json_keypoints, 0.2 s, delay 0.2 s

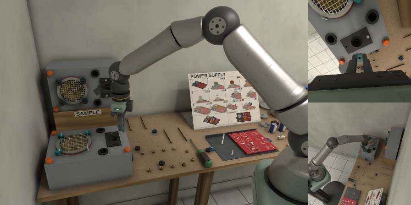R 634 -88 180, 0 0 -100, 22 -98 0, 15. Base. Camera 295 597 670, 26 -85 -45, -95 -31 4
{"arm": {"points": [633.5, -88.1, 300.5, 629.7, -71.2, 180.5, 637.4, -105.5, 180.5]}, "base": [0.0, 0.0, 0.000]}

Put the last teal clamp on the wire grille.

{"arm": {"points": [695.0, -13.0, 309.8, 694.7, -2.9, 189.8, 694.3, -23.3, 189.8]}, "base": [0.2, 0.1, 0.000]}
